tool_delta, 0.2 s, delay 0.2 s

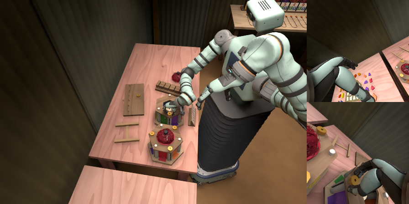R 69 963 738, 0 100 0, -91 0 42, 31, tips 13 17 105, 20 61 105, 5 60 105. L 173 458 394, 0 100 0, 97 0 24, 81, tips 13 10 103, 18 -89 104, 3 -90 105. Base. Camera 1987, -3 76 66, 100 3 0

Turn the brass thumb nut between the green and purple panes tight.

R500501500500500464505t500498500i500503500m500503500 L499500500 B500500500
